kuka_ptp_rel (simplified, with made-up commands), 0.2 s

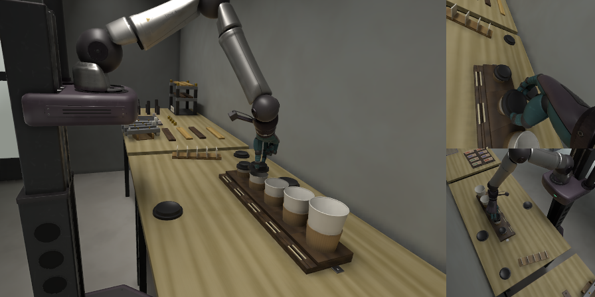R joints 5 62 -26 93 -93 -55 43, 549 -97 124, 0 0 -100, 66 75 0, 52, tips 15 14 124, 24 82 126, 6 82 125, -10 42 58, -22 41 53. Torso joints 876. Base. Camera 68 -852 448, 39 87 -30, 92 -39 7

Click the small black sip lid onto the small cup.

PTP_REL {A1 -0.05, A2 0.89, A3 0.42, A4 -0.52, A5 0.66, A6 0.59, A7 -0.43}
GRIP(37.6)
SET_ring({ring_x 0.2, ring_y -0.1, ring_z 1.2})
